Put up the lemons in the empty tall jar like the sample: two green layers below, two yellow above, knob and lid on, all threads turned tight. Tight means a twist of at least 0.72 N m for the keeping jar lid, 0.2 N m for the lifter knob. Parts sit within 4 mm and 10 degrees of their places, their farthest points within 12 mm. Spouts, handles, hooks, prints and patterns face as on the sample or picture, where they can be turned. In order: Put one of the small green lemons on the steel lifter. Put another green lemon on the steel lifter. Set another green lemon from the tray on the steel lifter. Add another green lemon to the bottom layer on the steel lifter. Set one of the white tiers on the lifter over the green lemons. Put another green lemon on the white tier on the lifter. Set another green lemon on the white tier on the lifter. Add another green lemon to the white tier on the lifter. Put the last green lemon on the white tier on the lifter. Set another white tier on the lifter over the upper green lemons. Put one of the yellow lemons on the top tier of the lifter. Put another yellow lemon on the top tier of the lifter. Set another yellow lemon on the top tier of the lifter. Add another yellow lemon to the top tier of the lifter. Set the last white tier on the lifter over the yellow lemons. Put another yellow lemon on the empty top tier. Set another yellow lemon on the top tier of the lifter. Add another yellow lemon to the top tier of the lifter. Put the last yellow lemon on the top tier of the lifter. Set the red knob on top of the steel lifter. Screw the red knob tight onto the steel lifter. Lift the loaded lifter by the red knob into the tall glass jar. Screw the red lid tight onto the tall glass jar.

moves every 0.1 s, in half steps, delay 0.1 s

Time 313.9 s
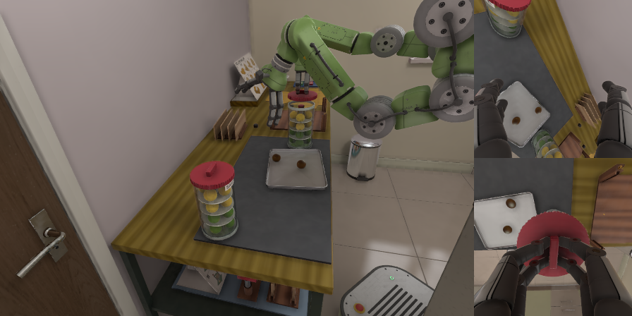C530 R568593545500600501528499596007t519491645i518514646m482511646r482488645e631542500 L515578465450584520446451569126t519582642i518417642m482418642r482584641e591577418

L603476560498540524500t500499500i500506503m500505503r500494503
L605490564498542527500t500491503i500519507m500519507r500482507
L607500566498542530500t500500499i500503501m500502501r500498501
L606512567497542531500t500493503i500512504m500512504r500487505
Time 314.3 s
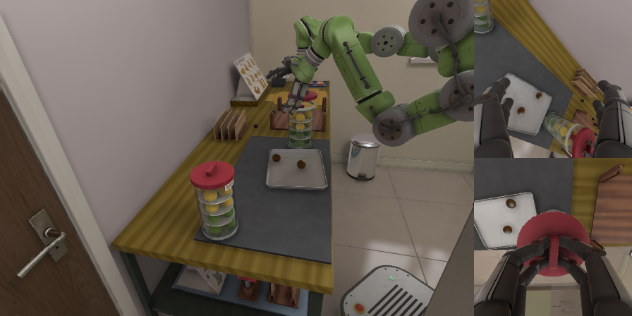C530 R568593544500600501528499596007t519491645i518514646m482511646r482488645e631542500 L537574479442574535480445581126t519576645i518428647m482428647r482573646e604581413

L603522570497544534500t500504499i500491497m500491497r500507498
L599536569498542540500i500492497m500493497
L594548568498540543500r500508497
L587560567498540543500i500496498
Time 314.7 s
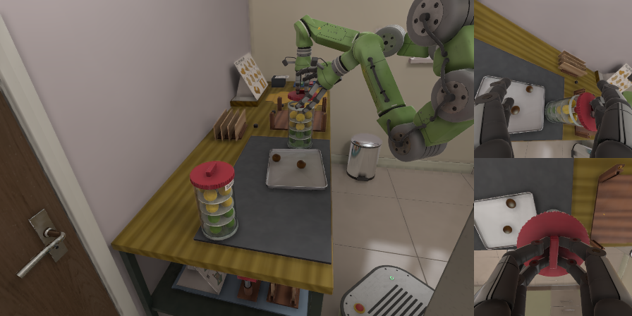C530 R568593544500600501528499596007t519491645i518514646m482511646r482488645e631542500 L559580495437557552521448583126t519578644i518424645m482423645r482577645e611589403

L581570565498536546500
L574580564500532550500
L568590562499530551500
L558598559499528551500
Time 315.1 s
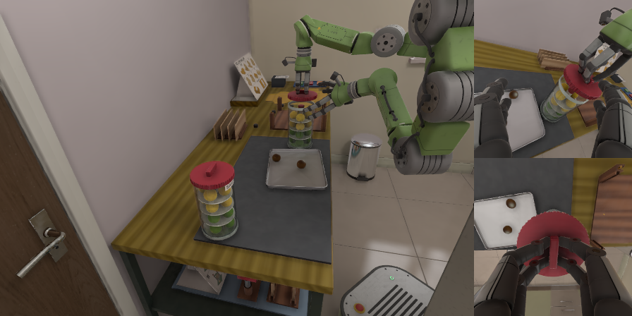C530 R568593544500600501528499596007t519491645i518514646m482511646r482488645e631542500 L575595509435535567556464574126t519579644i518421644m482421644r482579644e610594394

L546604554501524552500
L532604550500518550500
L518598544501514543500
L505576535500510531500
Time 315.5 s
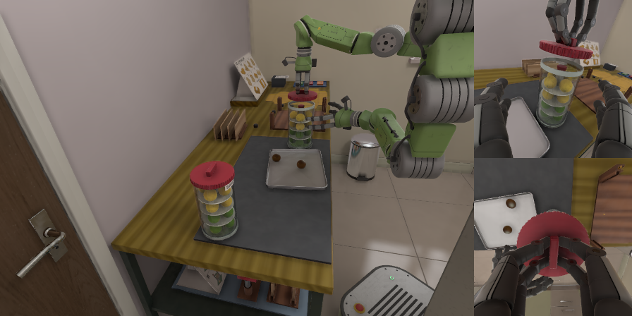C530 R568593544500600501528499596007t519491645i518514646m482511646r482488645e631542500 L583616521436511576576490565126t519579644i518421644m482421644r482579644e609599397

L497550526499506520500
L496524515499504510500
hold
hold
